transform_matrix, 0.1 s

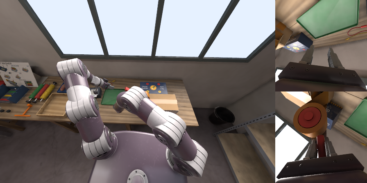R 470 97 264, 84 -34 -42, -8 69 -72, 28. L 530 334 258, 47 -33 -82, 57 82 0, 47. Base. Head 8 53. Camera 17 13 905, 60 8 -80, 14 -99 0
right matrix: -0.538 -0.077 0.840 0.470 -0.634 0.693 -0.342 0.097 -0.556 -0.716 -0.422 0.264; gripper: 0.028
left matrix: -0.676 0.565 0.472 0.530 0.462 0.825 -0.327 0.334 -0.574 -0.003 -0.819 0.258; gripper: 0.047
base: 0.000 0.000 0.000
head: 0.138 0.919

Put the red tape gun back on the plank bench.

right matrix: -0.551 -0.082 0.831 0.472 -0.556 0.778 -0.292 0.072 -0.623 -0.623 -0.474 0.282; gripper: 0.000
left matrix: -0.677 0.565 0.472 0.530 0.461 0.825 -0.326 0.335 -0.574 -0.003 -0.819 0.258
